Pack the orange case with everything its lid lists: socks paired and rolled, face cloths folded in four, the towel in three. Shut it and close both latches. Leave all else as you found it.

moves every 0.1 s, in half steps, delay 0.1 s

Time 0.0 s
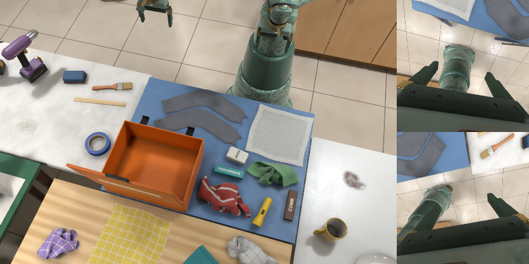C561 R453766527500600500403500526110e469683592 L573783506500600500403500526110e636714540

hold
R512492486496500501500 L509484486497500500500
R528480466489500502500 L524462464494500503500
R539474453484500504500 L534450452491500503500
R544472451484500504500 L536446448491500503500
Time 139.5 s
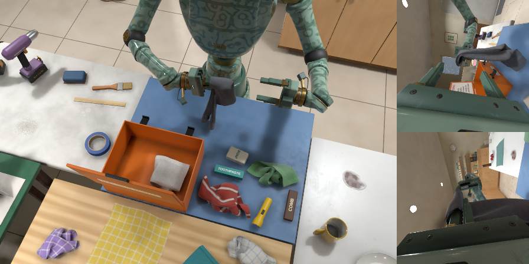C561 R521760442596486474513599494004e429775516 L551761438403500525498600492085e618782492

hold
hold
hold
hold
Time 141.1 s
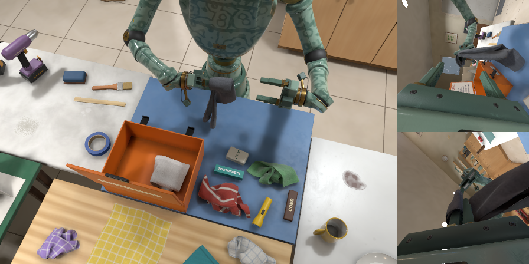C561 R521760442596486474526581553004e429776516 L551761438403500525498600492085e618782492

R501500501560492482500
R500500500560492482500e499498499
R499500501559490484500e501500501
R500498503559490484500e503502500
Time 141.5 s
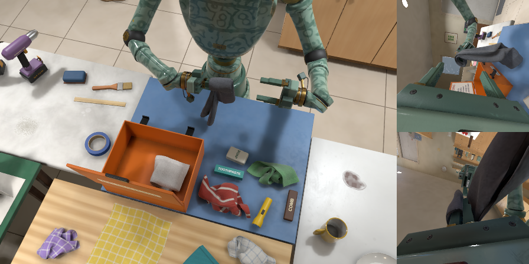C561 R521760442596486474529545584004e429775516 L551761438403500525498600492085e618782492

R500498500560492485500e503502500
R500500500560492485500
R500500500559492484500e499498499
R500500500559492484500e501502501
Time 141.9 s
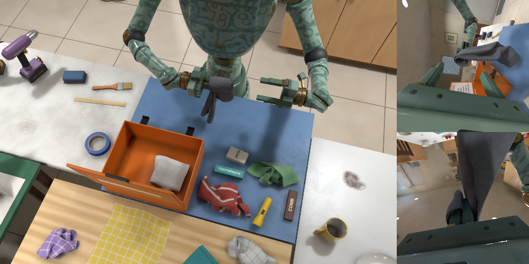C561 R521760442596486474526499597004e428775516 L551761438403500525498600492085e618782492

R501498501559490484500e503502500
R500498503560490485500
R499500501560492485500
R500498500559492484500
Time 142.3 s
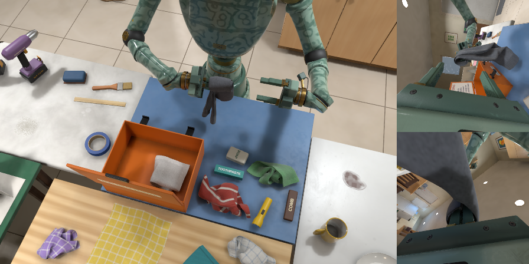C561 R521760442596486475516454587004e428775515 L551761438403500525498600492085e618782492

R500500500560492482500
R500500500561492484500
R500498503560490485500
R499498501557490485500
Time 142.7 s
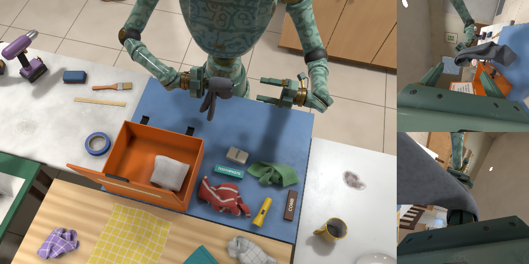C561 R521760442596486474503418557004e425771513 L551761438403500525498600492085e618782492

R500500500554492485500
R500500500534496490500
hold
hold
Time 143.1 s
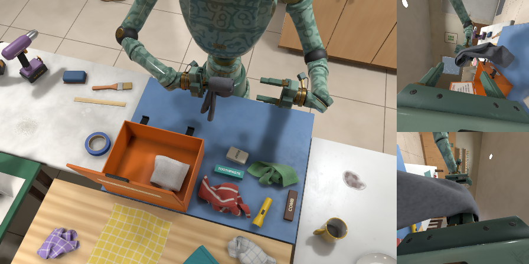C561 R521760442596486474493404529003e423768512 L551761438403500525498600492085e618782492

hold
hold
hold
hold
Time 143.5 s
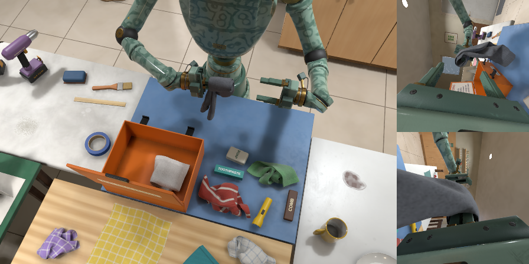C561 R521760442596486474493404529003e423768512 L551761438403500525498600492085e618782492

hold
hold
hold
hold
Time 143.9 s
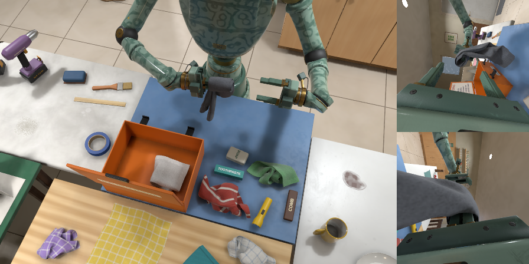C561 R521760442596486474493405529003e423768512 L551761438403500525498600492085e618782492

hold
hold
hold
hold
hold
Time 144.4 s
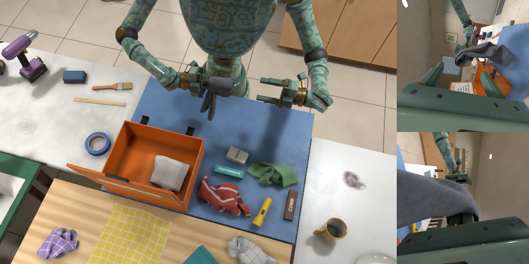C561 R521760442596486474493405529003e423768512 L551761438403500525498600492085e618782492

hold
hold
hold
hold
hold
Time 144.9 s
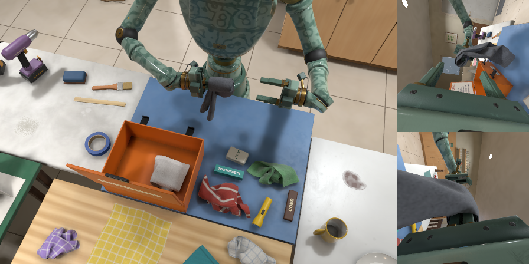C561 R521760442596486474493405529003e423768512 L551761438403500525498600492085e618782492

hold
hold
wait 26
L490496501487502501497
L480494499476502501500
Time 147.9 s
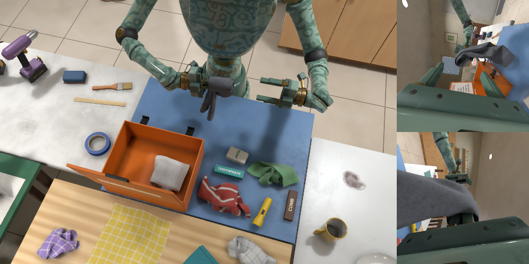C561 R521760442596486474493405529003e423768512 L551761438403500525498600492085e618782492

L476494501472502499500
L476492501472502499496
L479492501473502500500
L477494499473502500500e471508489
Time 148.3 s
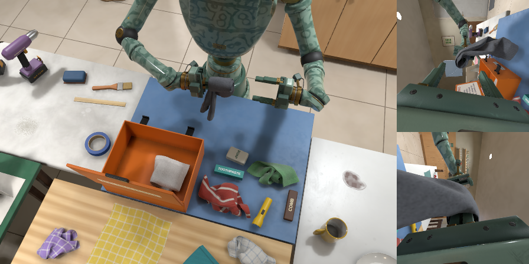C561 R521760442596486474493405529003e423768512 L546760438404505527498596472078e613783489

L477494499473502500500e469508490
L477492499472502499496
L477492499470502500500
L477494499474500502500
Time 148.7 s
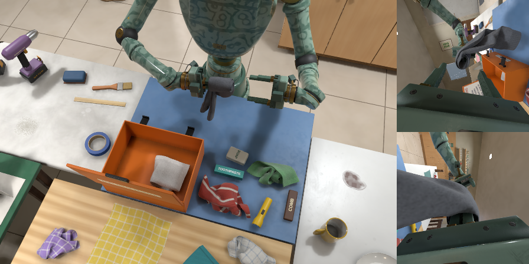C561 R521760442596486474493405529003e423768512 L541758437404511526497588452074e607784486

L477496502486500499500
L476500506
L476504509500500500500
L476504509
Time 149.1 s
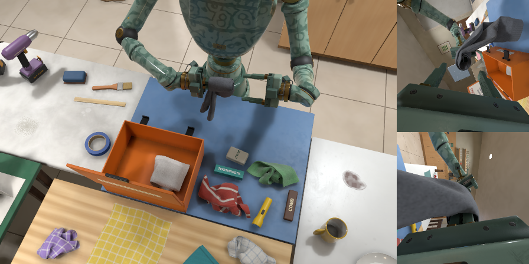C561 R521760442596486474493405529003e423768512 L536758438404514525497581442074e603785485

L474502508
L474502508500500500497
L474502508
L474502508
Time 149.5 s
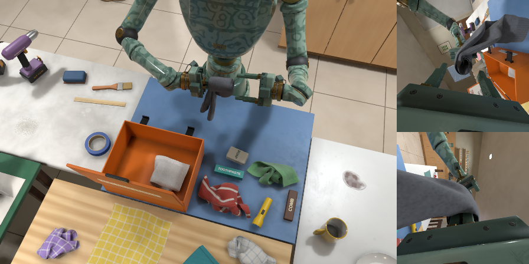C561 R521760442596486474493405529003e423768512 L530759439404514525496581442071e599787486

L474504508
L477504508
L486500505
hold
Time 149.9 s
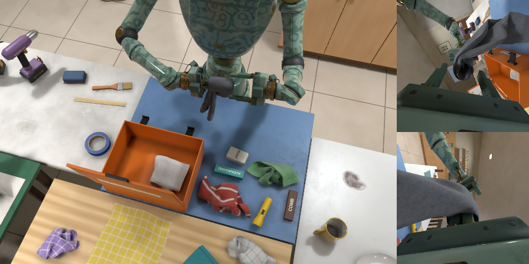C561 R521760442596486474493405529003e423768512 L524760441404514526496581442071e594788487

hold
L501500501
hold
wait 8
L500498500500500500497
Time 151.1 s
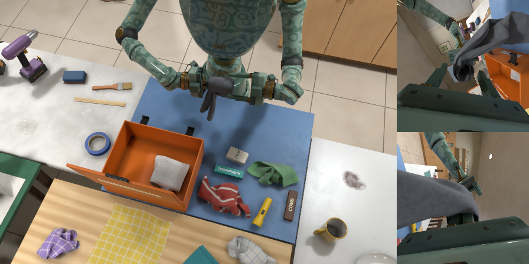C561 R521760442596486474493405529003e423768512 L524760441404514525496581442071e594788487

hold
hold
L500500503500500500497
hold
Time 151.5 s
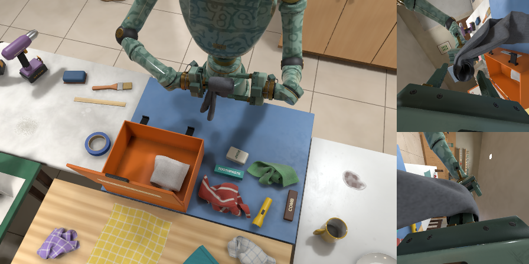C561 R521760442596486474493405529003e423768512 L524760441404514525496581442065e594788487

L500500500500500500497
hold
L500498500500500500497
hold
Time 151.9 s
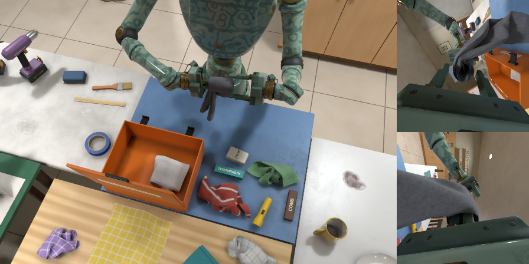C561 R521760442596486474493405529003e423768512 L524760441404514525496581442059e594788487

L500500503500500500497
hold
L501498501499500501497
hold
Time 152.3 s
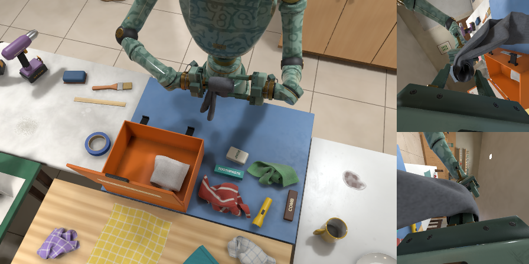C561 R521760442596486474493405529003e423768512 L524760441404514525496581442053e594788487

L500500500500500500497
hold
L500500500500500500497
hold
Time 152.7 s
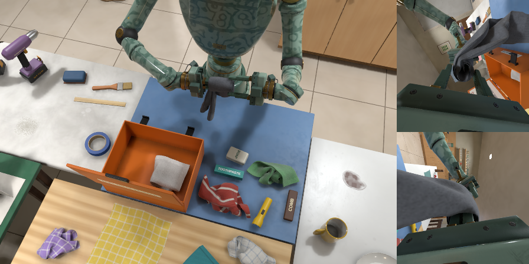C561 R521760442596486474493405529003e423768512 L524760441404514525496581442047e594788487

L500498503500500500497
hold
L500500500500500500497
hold
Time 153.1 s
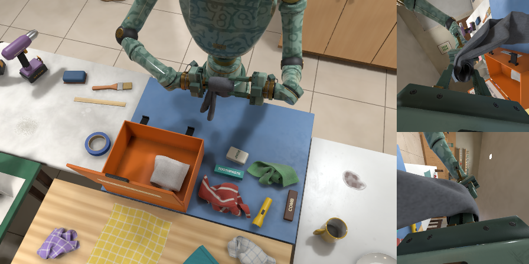C561 R521760442596486474493405529003e423768512 L524760441404514525496581442041e594788487

L500498500500500500497
hold
L501498501499500499497
L501500501
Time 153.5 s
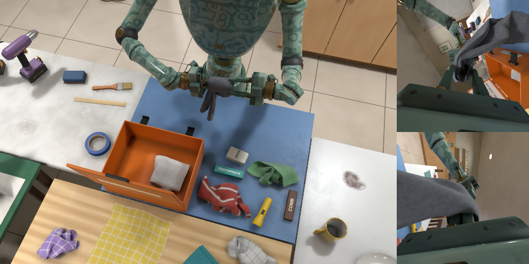C561 R521760442596486474493405529003e423768512 L524760441404514525496581442036e594788487

L500500503500500500497
hold
hold
L500498500500500500497
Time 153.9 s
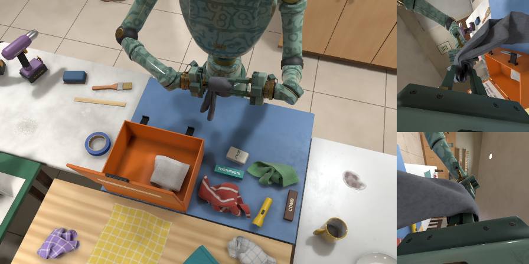C561 R521760442596486474493405529003e423768512 L524760441404514525496581441033e594788487

hold
L500500500500500500497
hold
L501500501500500500497
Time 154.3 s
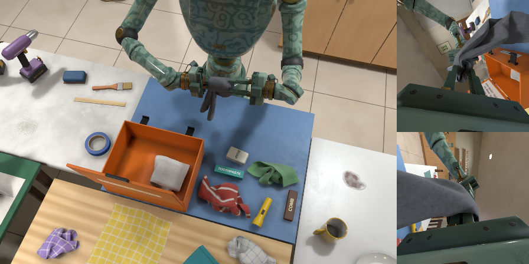C561 R521760442596486474493405529003e423768512 L524760441404514525497581441027e594788487

hold
L500498500500500500497
hold
L500498503500500500497
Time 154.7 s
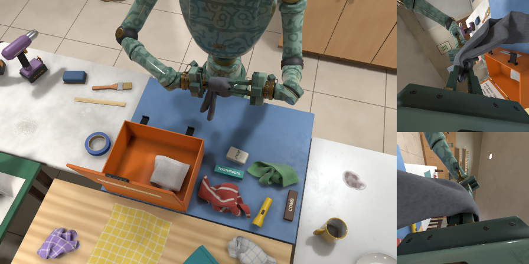C561 R521760442596486474493405529003e423768512 L524760441404514525497581442021e594788487

hold
L500500500500500500497
L500500500
L499498501500500500497
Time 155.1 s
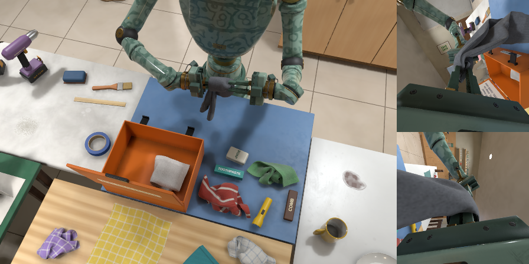C561 R521760442596486474493405529003e423768512 L524760441404514525497581442016e594788487

hold
L501500501500500500497
L501500501
L500498500500500500497
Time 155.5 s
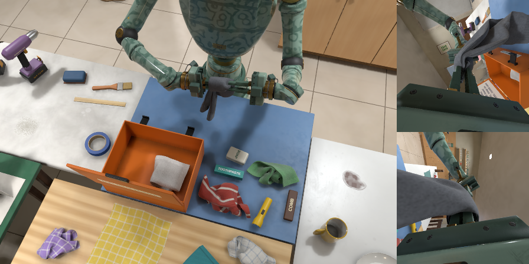C561 R521760442596486474493405529004e423768512 L524760441404514525497581442011e594788487

L499498501e491502503
hold
hold
hold
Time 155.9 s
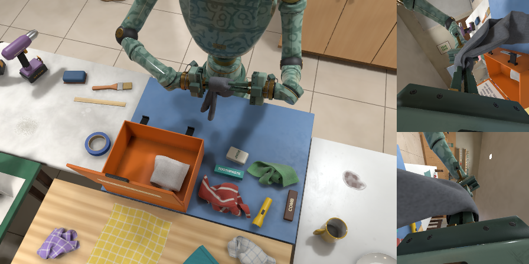C561 R521760442596486474493405529004e423768512 L524760441404514525497581442008e593788487

hold
hold
R501498501
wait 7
R501500501501500501510
R501500501501500501507
hold
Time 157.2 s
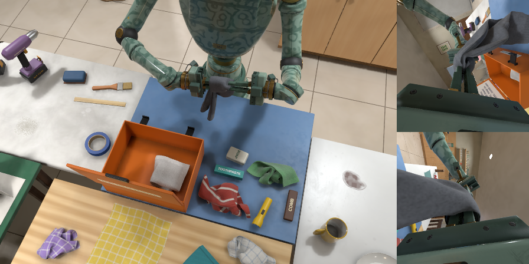C561 R521760442596486474494404529013e422767512 L524760441404514525497581442008e593788487

R494500503500500500497
R487500504
R483500505500500500503
R481502506
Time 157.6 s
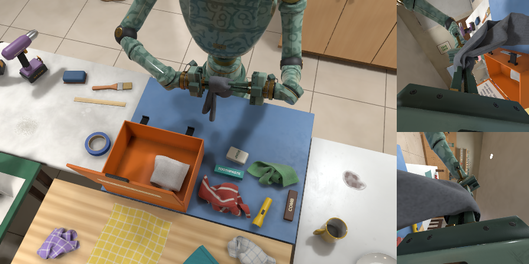C561 R520760442596487474494404529007e421767512 L524760441404514525497581442007e593788487

R481502506
R481502506
R486500505
hold
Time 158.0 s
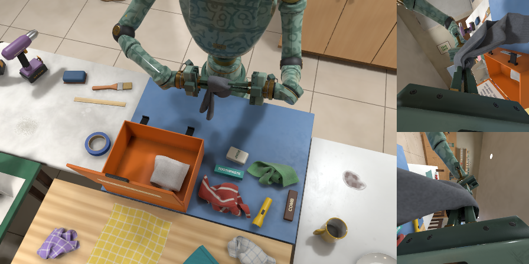C561 R516761443596487474494404528010e419767515 L523760441404514525497581442007e593788487

hold
hold
hold
hold
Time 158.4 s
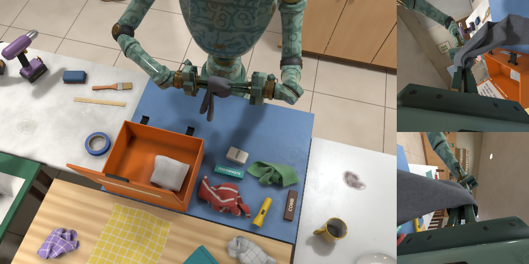C561 R515761443596487474494404528010e419767515 L524760441404514525497581442007e593788487

hold
hold
R500500500499498499495
R500500500499498499495
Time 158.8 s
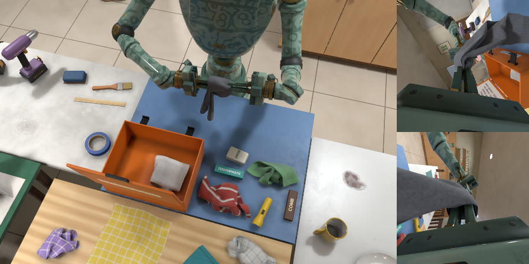C561 R515761443596487474494404528010e419767515 L523760441404514525497581442007e593788487

R501500501500500500500
hold
R499498501
hold
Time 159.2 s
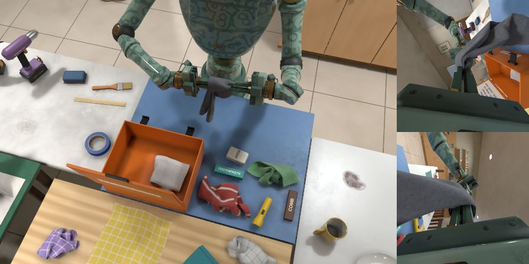C561 R515761443596486475494404529003e419767515 L524760441404514525497581442007e593788487

hold
hold
hold
hold
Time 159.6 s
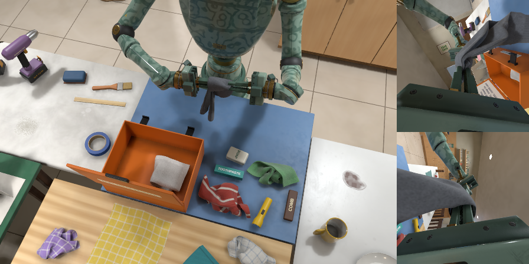C561 R515761443596486475494404529003e419767515 L523760441404514525497581442007e593788487

hold
hold
hold
hold
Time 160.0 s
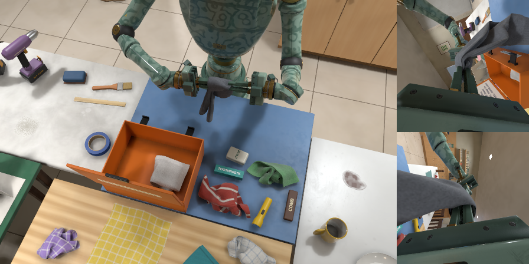C561 R515761443596486475494404529003e419767515 L523760441404514525497581442007e593788487

hold
hold
hold
hold
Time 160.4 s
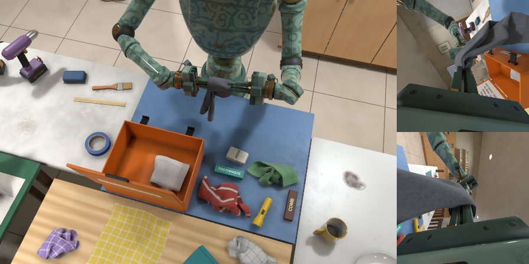C561 R515761443596486475494404529003e419767515 L523760441404514525497581442007e593788487

hold
hold
hold
hold
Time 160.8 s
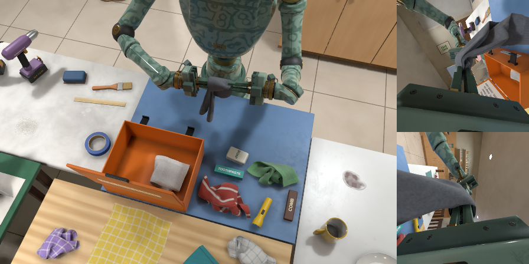C561 R515761443596486475494404529003e419767515 L523760441404514525497581442007e593788487

hold
hold
hold
hold
hold
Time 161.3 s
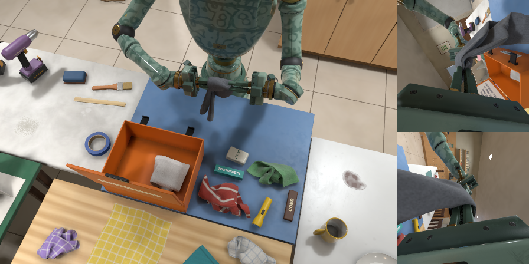C561 R515761443596486475494404529003e419767515 L523760441404514525497581442007e593788487

hold
hold
hold
hold
hold
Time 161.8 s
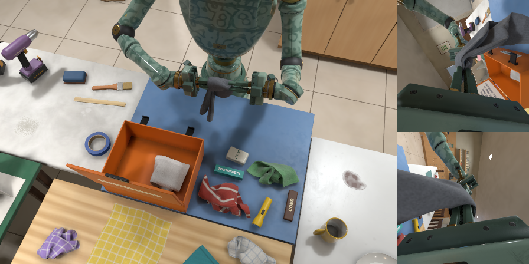C561 R515761443596486475494404529003e419767515 L523760441404514525497581442007e593788487

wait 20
L500500500500500500523
L499500501500500500539
L499500501
L499502501500500500516
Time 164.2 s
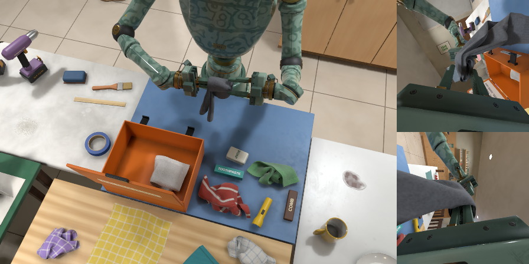C561 R515761443596486475494404529003e419767515 L523760441404514525497581442046e593788487

hold
L499502501
L491502505
L484502506
